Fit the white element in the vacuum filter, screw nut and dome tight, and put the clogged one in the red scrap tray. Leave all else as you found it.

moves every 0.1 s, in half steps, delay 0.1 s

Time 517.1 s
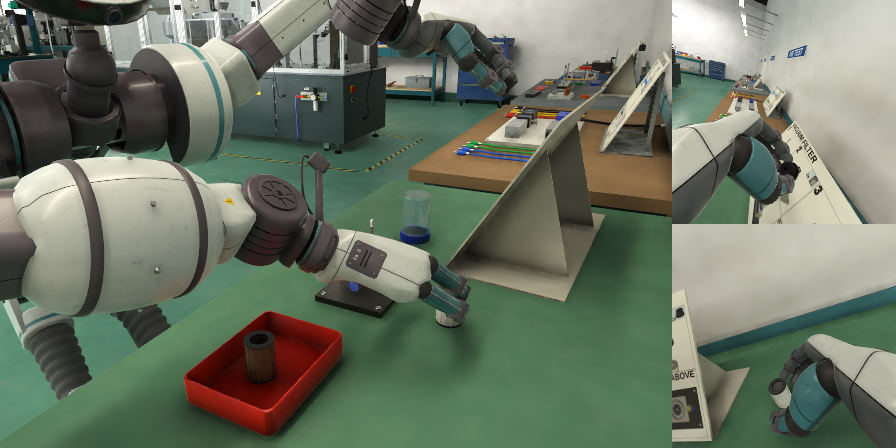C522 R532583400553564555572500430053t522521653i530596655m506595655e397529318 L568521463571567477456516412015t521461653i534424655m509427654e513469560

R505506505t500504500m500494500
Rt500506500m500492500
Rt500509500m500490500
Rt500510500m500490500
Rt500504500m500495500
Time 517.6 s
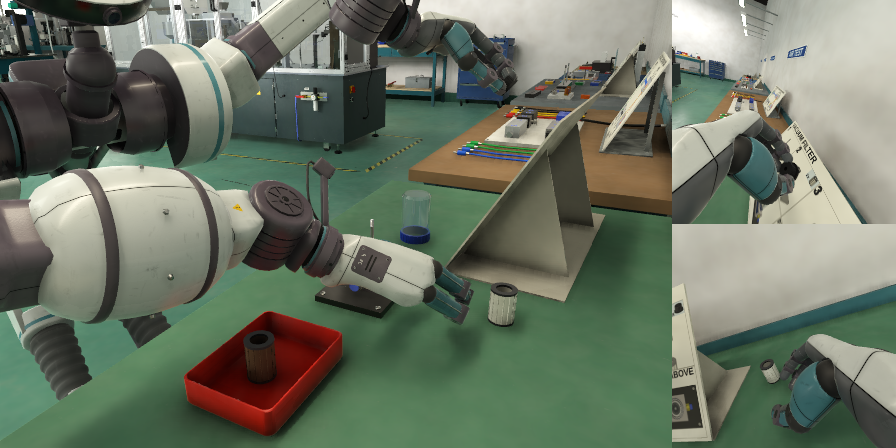C522 R534585402554564554571500430039t522530653i530595655m506585654e399532319 L568521463571566476456516412015t521461653i534424655m509427654e513469561

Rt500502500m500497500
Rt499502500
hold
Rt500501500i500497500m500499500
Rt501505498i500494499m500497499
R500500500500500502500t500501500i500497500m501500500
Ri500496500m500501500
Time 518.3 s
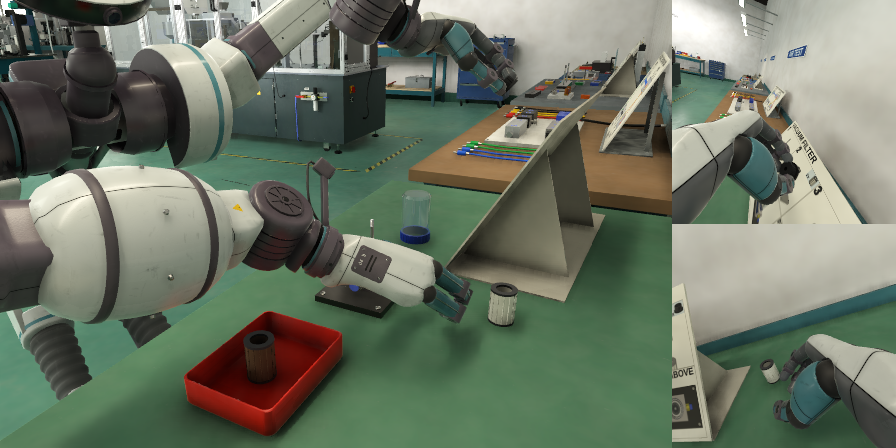C522 R534585402554564554571500430026t522538653i530592654m506578654e399532319 L568521463571567476456516412015t521461653i534424655m509427654e513470561

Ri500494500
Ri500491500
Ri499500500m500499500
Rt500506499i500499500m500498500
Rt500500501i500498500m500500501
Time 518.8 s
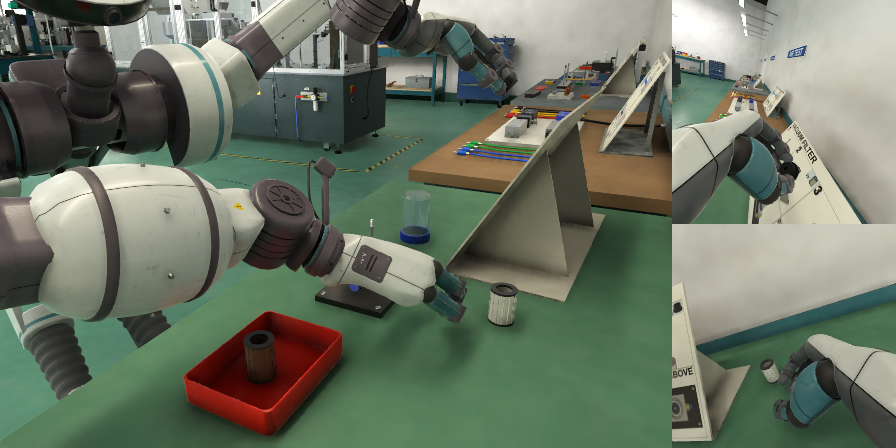C522 R534585402553565555571500430023t521537653i530584654m506579654e399531319 L568521463571567476456516412015t521461653i534424655m509427654e513470561

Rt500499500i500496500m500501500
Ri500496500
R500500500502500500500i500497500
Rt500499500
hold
